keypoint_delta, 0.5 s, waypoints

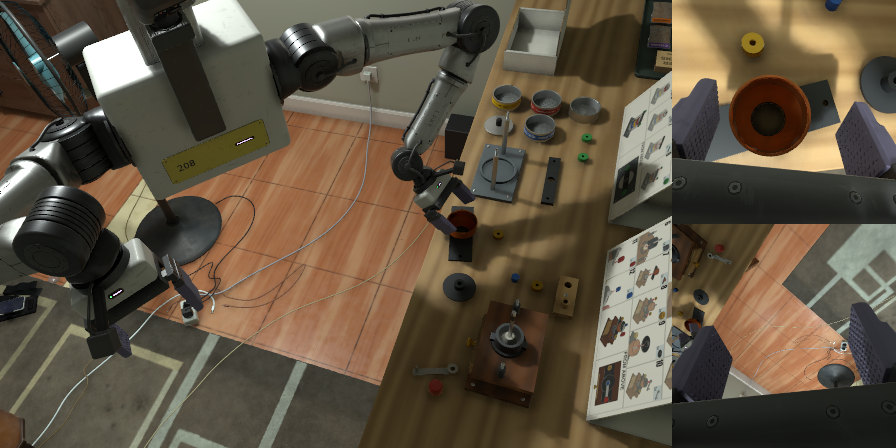R -311 615 361, 25 96 -9, -87 18 -45, 94. L 138 1116 885, 65 64 -42, -54 0 -84, 94. Camera 1202, -11 78 62, 99 14 0

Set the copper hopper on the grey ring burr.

R500500500 L501505505501500501500499502
